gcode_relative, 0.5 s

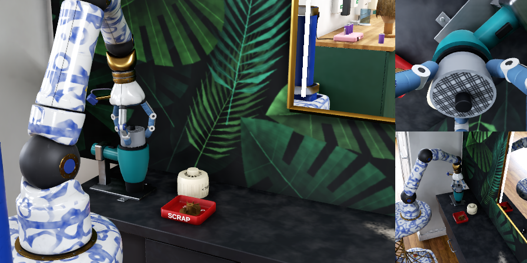R 495 70 1016, 6 -7 -100, 98 18 5, 59, tips 0 -36 146, 34 19 146, -33 20 146. Base. Camera -781 -666 1481, 88 38 -30, 39 -92 0

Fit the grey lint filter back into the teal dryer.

G91 G1 X-0.3 Y0.0 Z-5.5 A0.2 B0.5 C0.0 S44.2
